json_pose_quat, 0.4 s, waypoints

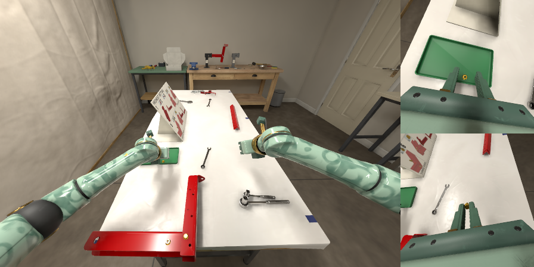R 618 -190 149, 70 14 -70, 21 -98 1, 11. L 667 196 51, 64 2 -76, 4 -100 1, 38. Base. Head 0 35. Camera 178 0 533, 82 0 -57, 0 -100 0
{"right": {"position": [0.618, -0.190, 0.149], "rotation": [0.034, -0.917, -0.100, -0.384], "gripper": 0.011}, "left": {"position": [0.667, 0.196, 0.051], "rotation": [0.003, -0.939, -0.021, -0.343], "gripper": 0.038}, "base": [0.000, 0.000, 0.000], "head": [0.001, 0.612]}

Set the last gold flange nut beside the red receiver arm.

{"right": {"gripper": 0.000}, "left": {"position": [0.670, 0.198, 0.025], "rotation": [0.004, -0.939, -0.024, -0.343], "gripper": 0.019}}
